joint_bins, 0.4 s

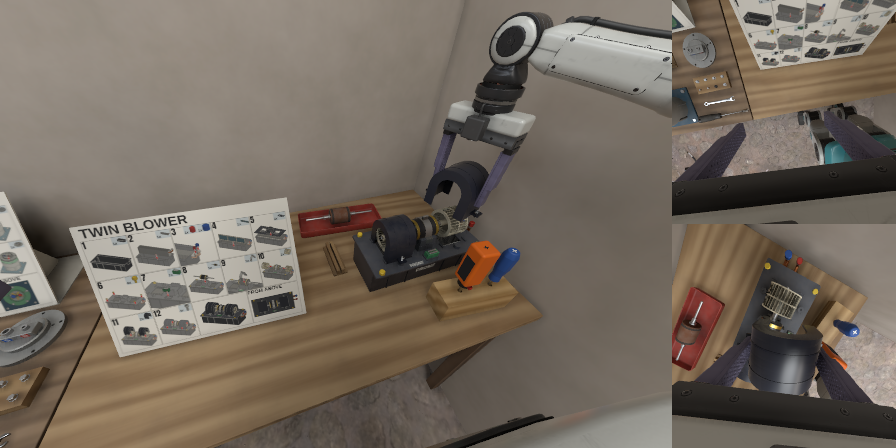R joints 118 57 -108 81 104 -99 91, 497 -391 284, 0 0 -100, -93 -37 0, 97. L joints 149 65 -113 112 -56 110 -132, 330 320 387, 0 0 -100, 0 -100 0, 128. Torso joints 406. Base. Camera 151 -21 562, 72 -19 -67, -25 -97 0

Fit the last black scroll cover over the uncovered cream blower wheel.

111 116 126 75 122 135 137 174 128 128 128 128 128 128 128 255 128 128 128 128
